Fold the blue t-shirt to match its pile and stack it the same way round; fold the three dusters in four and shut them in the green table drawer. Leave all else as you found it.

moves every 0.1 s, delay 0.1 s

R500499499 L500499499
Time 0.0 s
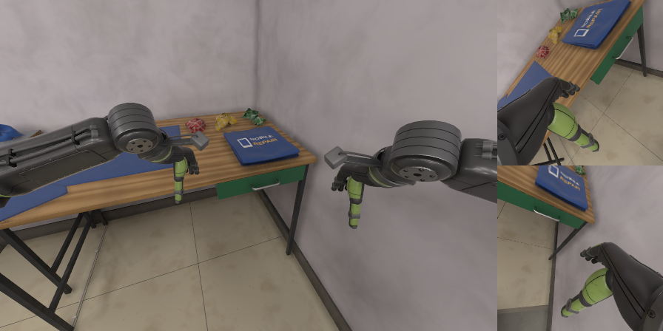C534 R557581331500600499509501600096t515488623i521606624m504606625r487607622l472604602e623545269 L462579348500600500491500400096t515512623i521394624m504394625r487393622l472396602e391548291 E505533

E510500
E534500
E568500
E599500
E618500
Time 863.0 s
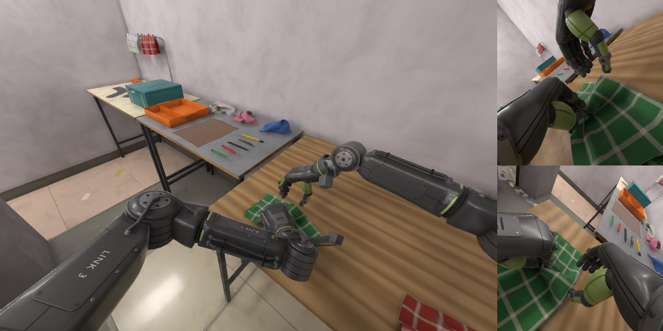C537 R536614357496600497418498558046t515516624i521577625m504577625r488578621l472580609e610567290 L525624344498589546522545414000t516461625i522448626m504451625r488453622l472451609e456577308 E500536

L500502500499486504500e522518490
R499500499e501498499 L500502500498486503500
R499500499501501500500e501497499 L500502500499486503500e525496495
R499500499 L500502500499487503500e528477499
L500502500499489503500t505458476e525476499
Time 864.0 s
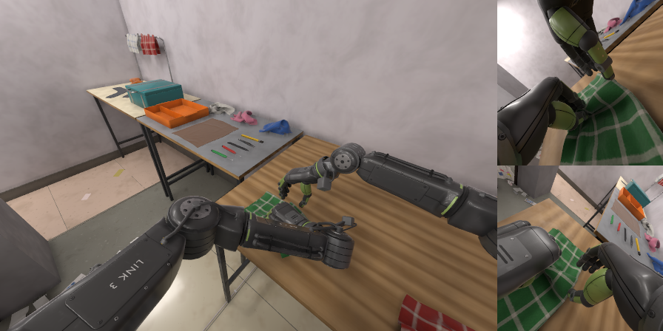C537 R536615357497600498419498558046t515516624i521577625m504577625r488578621l472580609e610566290 L525625344474588539549547426000t516461625i522448626m503450626r488453622l472451609e475575303 E500536

R499502497500502500500
R498505494500504499500
R498506492500505499500
R498505493500504499500
R499503495499503500500
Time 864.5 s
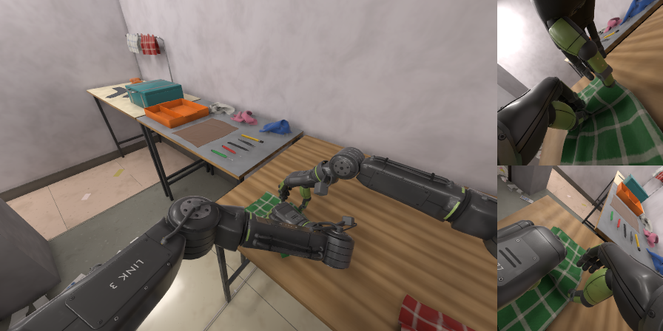C537 R536617355497600498422499563046t515516624i521577625m504577625r488578621l472580609e611566289 L525625344474588539549547426000t516461625i522448626m503450626r488453622l472451609e475575303 E500536

hold
R499499499500500500500
hold
R499500499
R499505499
R500510499
R500513499
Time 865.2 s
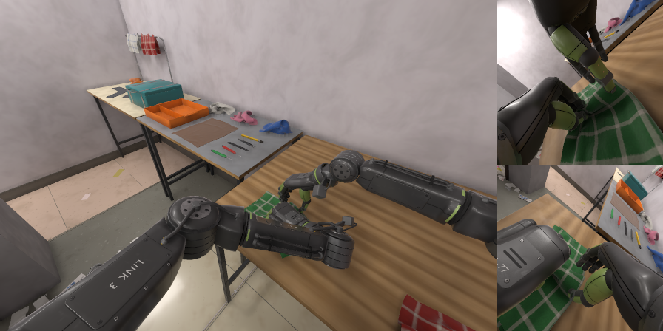C537 R536619355497600498423499564046t515516624i521577625m504577625r488578621l472580609e611567288 L525625344474588539549547426000t516461625i522448626m503450626r488453622l472451609e475575303 E500536

R500513499
R499511499
R499508499
R499504500
R499501500
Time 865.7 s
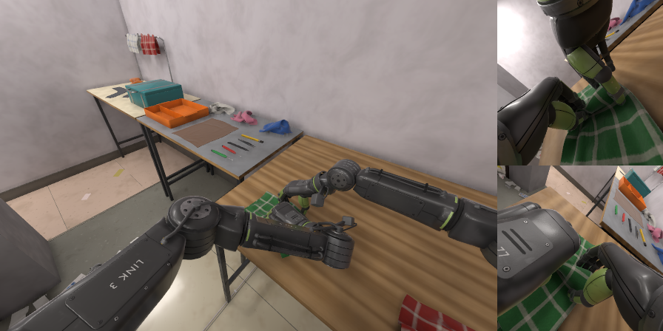C537 R536625354497600497423500564046t515516624i521577625m504577625r488578621l472580609e611570288 L525625344474588539549547426000t516461625i522448626m503450626r488453622l472451609e475575303 E500536

hold
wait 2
R499499499
R499502499
R499505499
R499505499
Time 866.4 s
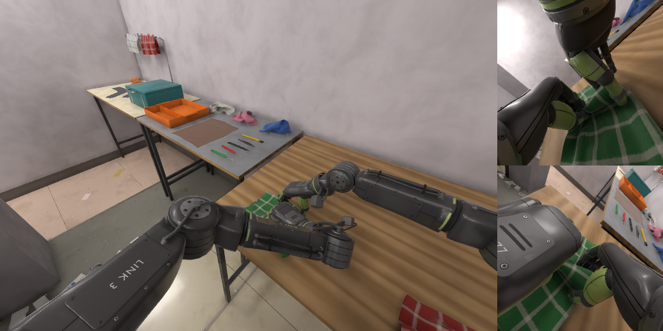C537 R536627355497600498423499564046t515516624i521577625m504577625r488578621l472580609e611570288 L525625344474588539549547426000t516461625i522448626m503450626r488453622l472451609e475575303 E500536

R499504499
R499504499
hold
R500504498
Rt500501500
Rr500499500
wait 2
Rt500501500m500501501
Rt500505500i500495500m500496500r500495500l500494500
hold
